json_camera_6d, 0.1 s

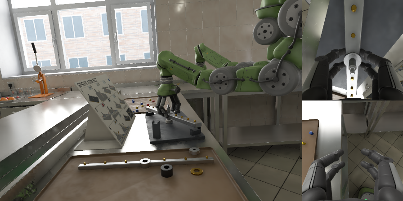R 324 -135 1394, 9 65 75, 100 -6 -6, 42, tips 18 -29 147, 18 29 147, -18 29 147, -18 -29 146. L 86 64 969, 8 98 20, -87 16 -47, 27, tips 19 22 145, 18 -22 146, -18 -22 146, -18 22 146. Base. Camera 327, -7 -98 -20
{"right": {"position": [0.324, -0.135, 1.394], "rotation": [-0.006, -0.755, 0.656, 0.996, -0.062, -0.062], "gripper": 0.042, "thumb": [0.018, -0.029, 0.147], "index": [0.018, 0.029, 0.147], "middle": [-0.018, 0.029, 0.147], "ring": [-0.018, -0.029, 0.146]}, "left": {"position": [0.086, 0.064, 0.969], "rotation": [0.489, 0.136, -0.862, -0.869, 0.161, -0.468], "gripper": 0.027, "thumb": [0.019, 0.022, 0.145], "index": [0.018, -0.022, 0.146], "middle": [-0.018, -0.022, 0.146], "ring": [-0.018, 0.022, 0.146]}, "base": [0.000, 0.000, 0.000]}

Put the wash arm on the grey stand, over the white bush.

{"right": {"position": [0.325, -0.136, 1.394], "rotation": [-0.005, -0.755, 0.655, 0.996, -0.061, -0.062], "gripper": 0.042, "thumb": [0.018, -0.029, 0.147], "index": [0.018, 0.030, 0.147], "middle": [-0.018, 0.030, 0.147], "ring": [-0.018, -0.029, 0.146]}, "left": {"position": [0.086, 0.075, 0.971], "rotation": [0.489, 0.142, -0.861, -0.870, 0.159, -0.468], "gripper": 0.012, "thumb": [0.018, -0.004, 0.134], "index": [0.018, 0.016, 0.126], "middle": [-0.018, 0.015, 0.127], "ring": [-0.018, -0.016, 0.126]}, "base": [0.000, 0.000, 0.000]}
